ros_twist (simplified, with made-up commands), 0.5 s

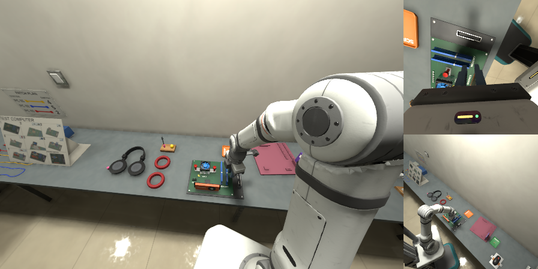R 391 197 132, 0 1 -100, -78 -63 -1, 17. Head 24 43. Camera -1 184 735, 67 30 -68, 41 -91 0

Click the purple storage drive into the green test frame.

twist: {linear: {x: 0.180, y: -0.222, z: 0.018}, angular: {x: 0.01, y: -0.02, z: 0.81}}
gripper: {position: 0.017}
head: {pan: 0.00, tilt: 0.00}
